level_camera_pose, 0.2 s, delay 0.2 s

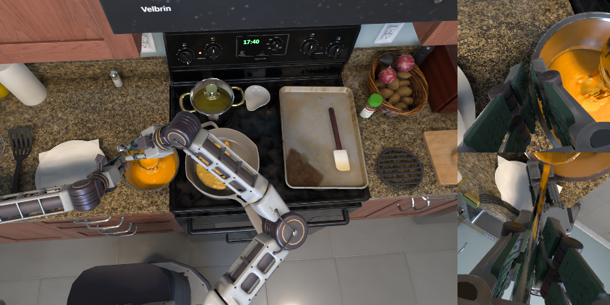R -265 886 366, -71 71 2, 22 25 -94, 15. L -366 1074 402, 17 70 70, 95 -31 8, 9. Camera 1179, 2 92 38, 100 -2 0
R434721342429571502522525406015 L409768350517570570595469508009

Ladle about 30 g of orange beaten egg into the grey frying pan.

R448717343429571503522525406000 L409770350517571569595470507000
